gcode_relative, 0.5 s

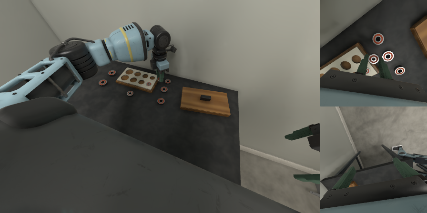R 395 -329 909, -1 0 -100, -100 0 1, 110. L 620 208 838, 0 -1 -100, -68 -74 1, 29. Base. Head 23 57. Camera 192 27 1257, 50 21 -84, 39 -92 0

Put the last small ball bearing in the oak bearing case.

T2 G91 G1 X12.2 Y47.4 Z-1.5 A0.5 B-0.2 C0.0 S24.2
